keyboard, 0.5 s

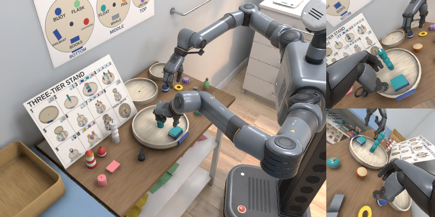R 51 877 1137, 0 100 0, -67 -1 -74, 43, tips 17 17 124, 26 77 124, 6 77 124, -13 40 67. L 21 847 847, 9 99 12, 79 0 -61, 46, tips 16 -16 124, 26 -78 125, 6 -78 124, -13 -40 67. Base. Camera 970, 0 68 74, 100 0 0

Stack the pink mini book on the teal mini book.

R> x1 L> a94 f9 s60 k3 q1 j2
